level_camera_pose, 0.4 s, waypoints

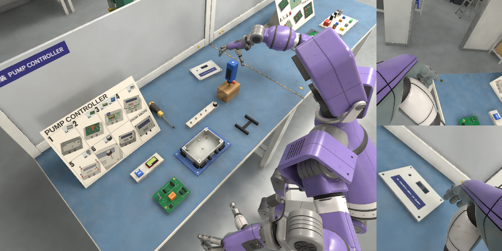R 227 923 1144, -5 100 -3, -81 -2 58, 96, tips 15 -25 116, 21 118 116, 4 120 117, -12 120 114. L 69 688 193, -41 66 63, 72 -18 67, 96, tips 15 12 123, 21 -106 124, 4 -106 125, -13 -107 122. Base. Camera 1006, -1 80 60, 100 2 0
R557731536495600497419498558096t500500500i500500500m500500500r500500500 L517672298459566563572482567096t500500500i500500500m500500500r500500500 B500500500

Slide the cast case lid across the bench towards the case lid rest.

R536738542495600501441497581096t501499500m500501499r500499500
